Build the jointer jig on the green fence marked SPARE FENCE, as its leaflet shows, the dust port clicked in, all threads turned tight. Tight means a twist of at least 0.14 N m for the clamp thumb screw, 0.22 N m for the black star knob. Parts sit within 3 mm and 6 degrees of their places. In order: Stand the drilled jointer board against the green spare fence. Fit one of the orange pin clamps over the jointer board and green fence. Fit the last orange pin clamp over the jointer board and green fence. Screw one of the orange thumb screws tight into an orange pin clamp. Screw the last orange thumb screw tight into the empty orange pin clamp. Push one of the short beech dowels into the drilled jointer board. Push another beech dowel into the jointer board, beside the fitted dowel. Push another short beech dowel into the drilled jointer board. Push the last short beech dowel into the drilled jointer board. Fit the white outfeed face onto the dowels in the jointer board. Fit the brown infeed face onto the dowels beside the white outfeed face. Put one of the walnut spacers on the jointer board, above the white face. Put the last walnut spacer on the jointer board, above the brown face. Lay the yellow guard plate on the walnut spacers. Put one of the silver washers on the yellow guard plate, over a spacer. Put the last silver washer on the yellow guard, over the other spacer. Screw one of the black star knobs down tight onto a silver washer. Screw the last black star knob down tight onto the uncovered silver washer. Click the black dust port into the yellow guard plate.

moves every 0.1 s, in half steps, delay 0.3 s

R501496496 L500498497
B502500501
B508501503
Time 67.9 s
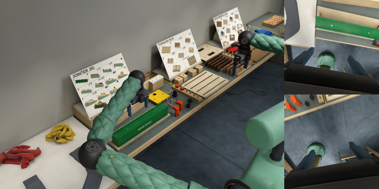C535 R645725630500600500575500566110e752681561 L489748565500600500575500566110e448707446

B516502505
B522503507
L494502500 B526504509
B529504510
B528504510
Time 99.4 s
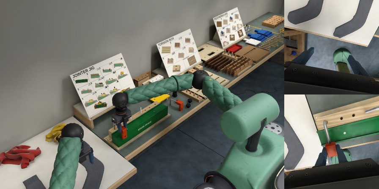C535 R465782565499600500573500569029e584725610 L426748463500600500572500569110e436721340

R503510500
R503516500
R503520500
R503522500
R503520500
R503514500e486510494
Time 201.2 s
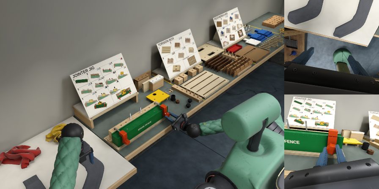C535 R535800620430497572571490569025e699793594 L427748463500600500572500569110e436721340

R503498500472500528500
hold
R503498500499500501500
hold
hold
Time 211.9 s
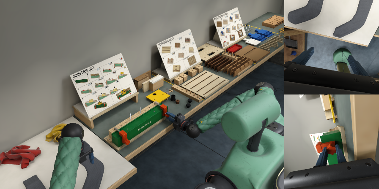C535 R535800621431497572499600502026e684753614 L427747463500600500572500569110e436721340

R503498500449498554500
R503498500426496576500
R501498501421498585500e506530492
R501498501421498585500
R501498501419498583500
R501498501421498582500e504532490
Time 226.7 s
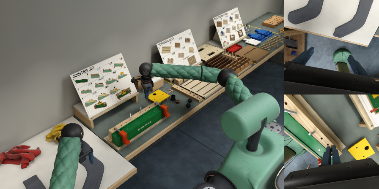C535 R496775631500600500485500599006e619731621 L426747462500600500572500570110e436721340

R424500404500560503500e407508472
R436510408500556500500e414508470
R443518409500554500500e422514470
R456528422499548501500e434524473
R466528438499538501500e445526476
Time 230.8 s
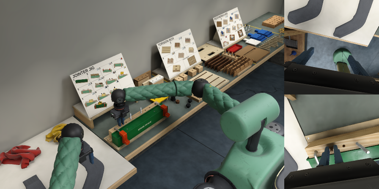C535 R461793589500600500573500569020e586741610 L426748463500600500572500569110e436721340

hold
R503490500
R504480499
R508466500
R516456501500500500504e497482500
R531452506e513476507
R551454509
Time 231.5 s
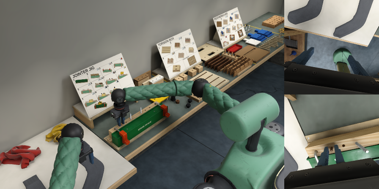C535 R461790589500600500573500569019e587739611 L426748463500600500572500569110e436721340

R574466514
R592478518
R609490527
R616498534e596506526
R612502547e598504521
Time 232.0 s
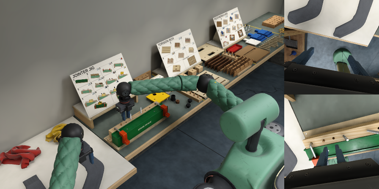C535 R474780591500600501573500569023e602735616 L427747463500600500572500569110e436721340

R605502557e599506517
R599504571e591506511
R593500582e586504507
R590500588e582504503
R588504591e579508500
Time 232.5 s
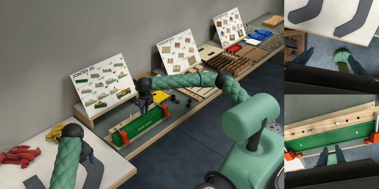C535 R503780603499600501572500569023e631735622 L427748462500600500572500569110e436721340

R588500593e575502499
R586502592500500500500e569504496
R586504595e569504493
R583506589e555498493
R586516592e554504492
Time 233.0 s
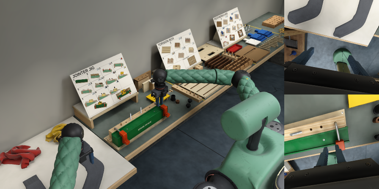C535 R527781628500600500573500569023e656736622 L427748463500600500572500569110e436722340

R585516591
R586518592
R585524591
R582526588e531508492
R583524589e527500493
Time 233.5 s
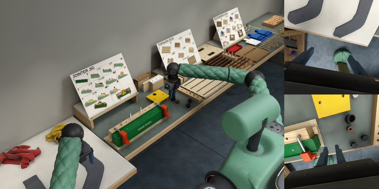C535 R550785653499600500572500569023e674736619 L427747463500600500572500569110e436721340

R579522585 L501498499
R578520583
R562518568
R551514554
R537508537
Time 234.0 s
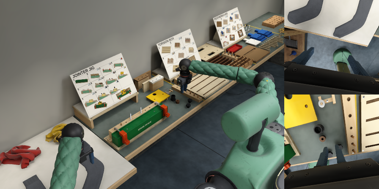C535 R573792678500600500572501569023e684737616 L427747463500600500572500569110e436721340

R525504523
R513500510
hold
hold
hold
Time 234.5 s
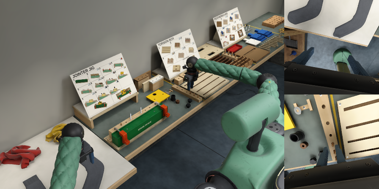C535 R584796690500600500573500569023e687738615 L427747463500600500572500569110e436721340

hold
R497496497
R496494496
hold
hold
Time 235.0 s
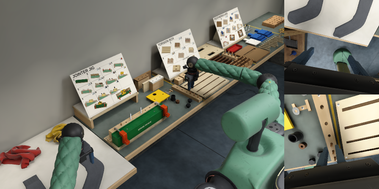C535 R584796690500600500573500569023e687738615 L427747463500600500572500569110e436721340

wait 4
R501502499
R501510499500498500500e483502506
R501518499e483500506
R500522500e486510503
R500526500e486512503
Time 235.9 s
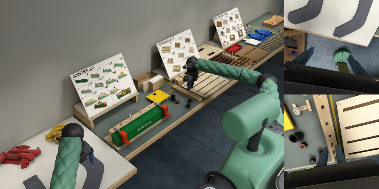C535 R583797690500600500572500569023e686738616 L427747463500600500572500569110e436721340

R501524499e484510504
R501516499
R501510499
hold
hold
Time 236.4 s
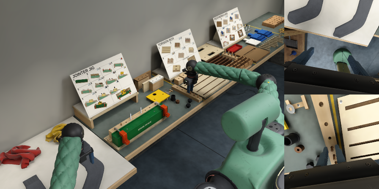C535 R583804690500600500572500570023e686739616 L427747463500600500572500569110e436721340

R500496497500500500476
hold
hold
hold
hold
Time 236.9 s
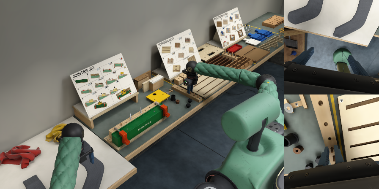C535 R583805690500600500572500570007e686740616 L427747463500600500572500569110e436721340

hold
R501488499
R501478499
R501462499
R499450496
R492442486
R482438476
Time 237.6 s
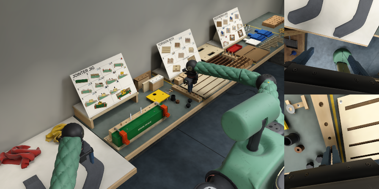C535 R583800690500600500572500569006e686739616 L427747463500600500572500569110e436721340

R466440460
R452450446e470488510
R436462428e467492510
R427468415e459494513
R424478409e452502514
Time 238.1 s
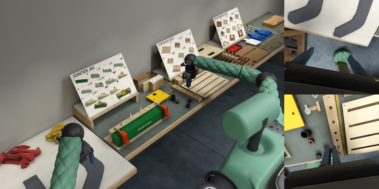C535 R576786683500600500572500570006e684735616 L427747463500600500572500570110e436721340

R419478408e445498516
R417478405
R417476405
R418478407
R419480408e428500513
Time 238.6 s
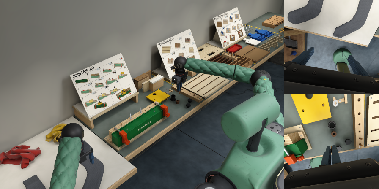C535 R554780659500600500572500569006e675733619 L427748463500600500572500569110e436722340

R419482408e419496513
R418484404e415496511 Le494500508
R419488405e412504508
R418484407e407498506
R418494407e404504503
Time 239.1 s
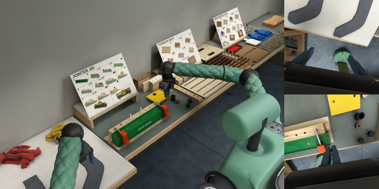C535 R533776636500600500572500569006e661732622 L427748463500600500572500569110e436721340

R418492407e397502499
R417494411e397506496
R414494419e391504490 Le494500511
R408496436e387502486
R401490449
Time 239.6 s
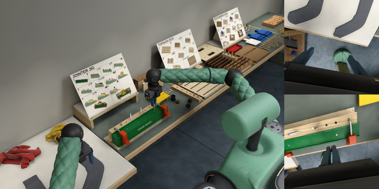C535 R507773608500600500572500569006e633731623 L426747463500600500572500569110e436721340

R401500466
R401500480
R412512491
R431524499
R458530503
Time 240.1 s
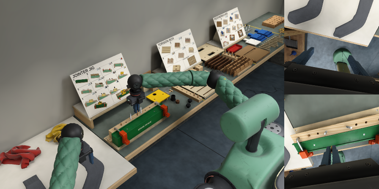C535 R480773595501600500572500569006e604731617 L426748463500600500572500569110e436721340

R475530503
R490526501e476512490
R500518500
R504508501
hold
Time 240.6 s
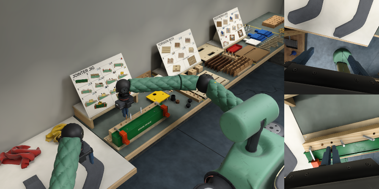C535 R468781595500600500572500570006e593735614 L426748463500600500572500569110e436721340

hold
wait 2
R504496501
R507498501
hold
hold
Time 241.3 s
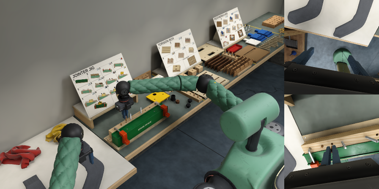C535 R468783596500600500572500570006e594735614 L426748463500600500572500570110e436720340

R503496500
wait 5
R503500500
R503502500
R501506499
R503508497500502500500
R504514499
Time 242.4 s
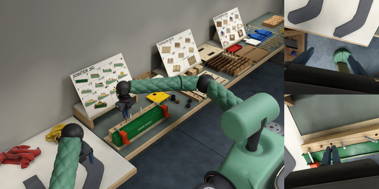C535 R468783596500600500572500569006e594736614 L426748463500600500572500569110e436720340

R503518500
R503522500
R503526500
R503536500
R501540501
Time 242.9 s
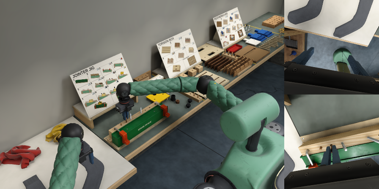C535 R468786596500600500573500569006e594737614 L426748463500600500572500569110e436720340

R501536501
R503528500
hold
R504526499
hold
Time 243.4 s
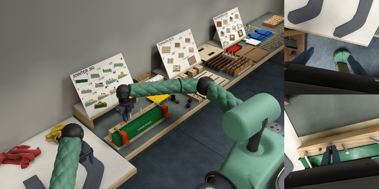C535 R468789596500600500572500569006e594739613 L427748463500600500572500569110e436720340

hold
R504520499
R504512499
R504500499
R504488499
R503474497e492486497
R504462499
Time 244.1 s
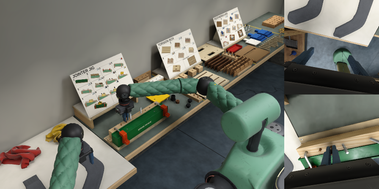C535 R468789596500600500572500569006e594739613 L426748463500600500572500569110e436721340

R504468499
R504480499
R503490500
hold
hold
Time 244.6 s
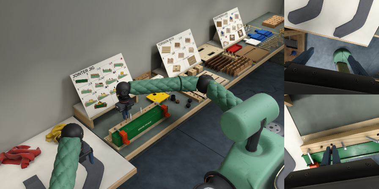C535 R468783595500600500572500569006e594735614 L427747462500600500572500570110e436721340

hold
hold
hold
hold
R503500500
R503502500
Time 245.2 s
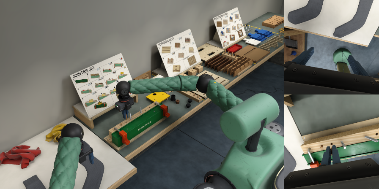C535 R468783596500600500573500569006e594735614 L426748463500600500572500569110e436721340

R503506500
R503508500
R503514500
R503520500
R503522500
R503522500
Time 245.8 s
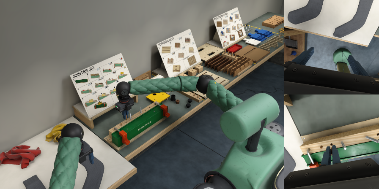C535 R468785596500600500573500569006e594737614 L426748463500600500572500569110e436721340

R503520500
R504520499
R503524500
R503526500
hold
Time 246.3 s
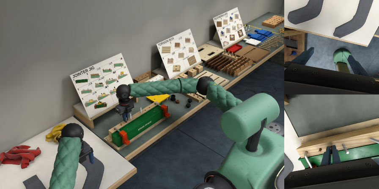C535 R468789596500600500572500569006e594739614 L427747462500600500572500569110e436721340

hold
hold
hold
R504520499
R504512499
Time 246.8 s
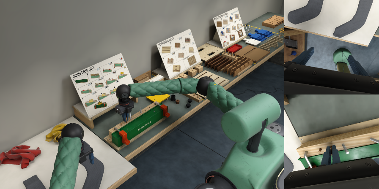C535 R468789596500600500572500569006e593739613 L427748462500600500572500569110e436721340

R504500499
R504488499
R504474499501500501500e492486497
R504464499
R504466499
R504480499
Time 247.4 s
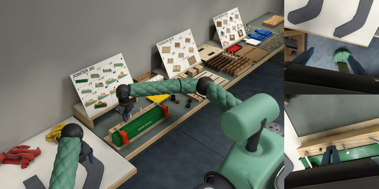C535 R468788596500600500572500569006e594738614 L426748463500600500572500570110e436721340

hold
hold
hold
hold
hold
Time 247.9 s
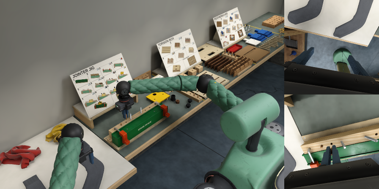C535 R468783596500600501572500569006e594735614 L426748463500600500572500569110e436721340

hold
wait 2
R503500500
R503502500
R504504499
R504508499
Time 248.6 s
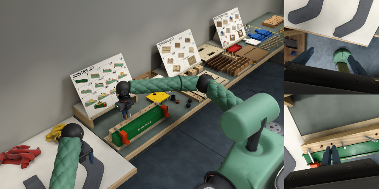C535 R468783596500600501572500569006e594735614 L426748463500600500572500569110e436721340

R503514500
R503520500
R503522500
R503522500
R503518500
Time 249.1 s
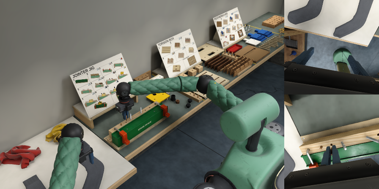C535 R468786596500600501572500569006e594737614 L426748463500600500572500569110e436721340

R504520499
R503524500
R503526500
hold
R503526500497500500500
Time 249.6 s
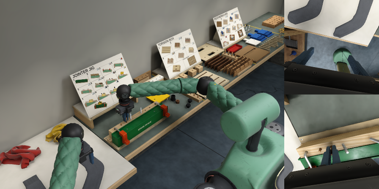C535 R468789596499600501572500569006e594739613 L427747462500600500572500569110e436720340

hold
R504526499500500500500
hold
R504522499
R503518500
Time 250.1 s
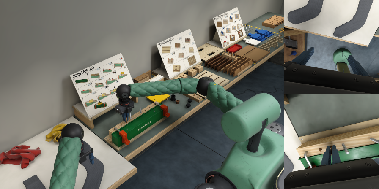C535 R468789596500600499572501569006e594739613 L427748463500600500572500569110e436721340

R503512500
R503506500
R501500501
R500496503
hold
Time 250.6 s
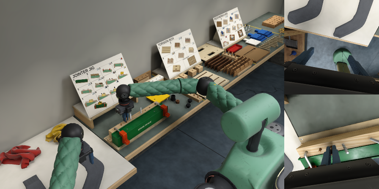C535 R468789596500600500572500569006e593739613 L426748463500600500572500569110e436721340

R501498501e490498496
R503502500
R503504500
R503508500
R503510500
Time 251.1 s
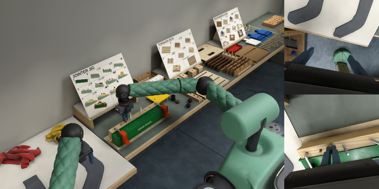C535 R467790596500600500572500569006e593739613 L426748463500600500572500570110e436721340

R504510499
hold
hold
R504498499
hold
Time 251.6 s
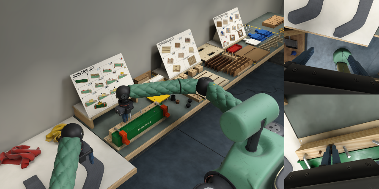C535 R467792596500600500572500569006e594740613 L426748463500600500572500569110e436721340

hold
R504498499499498499513
hold
R504498499500500500500
hold
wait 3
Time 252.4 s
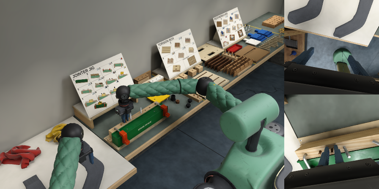C535 R467792596500600500572500570019e594740613 L426748463500600500572500569110e436721340

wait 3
R504498499
R506498497
R507498496
hold
hold
R504498499500500500481
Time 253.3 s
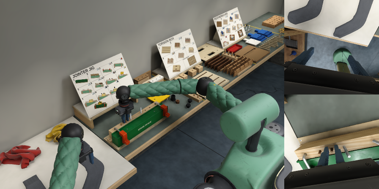C535 R468792596500600500572500569019e594740613 L426748463500600500572500569110e436721340

hold
hold
hold
hold
R503496500
hold
